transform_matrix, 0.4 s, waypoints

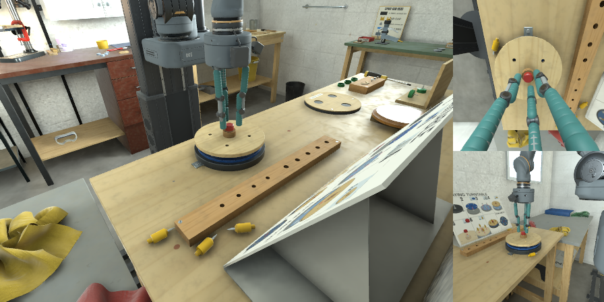R 484 -121 951, 0 0 -100, 74 68 0, 34. Base. Camera 911 -472 1213, -66 52 -54, 63 77 -3
matrix: -0.678 0.735 -0.001 0.484 0.735 0.678 -0.001 -0.121 -0.001 -0.001 -1.000 0.951; gripper: 0.034
base: 0.000 0.000 0.000

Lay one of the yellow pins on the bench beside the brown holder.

matrix: -0.911 0.413 -0.001 0.459 0.413 0.911 -0.001 -0.105 0.001 -0.001 -1.000 0.972; gripper: 0.062
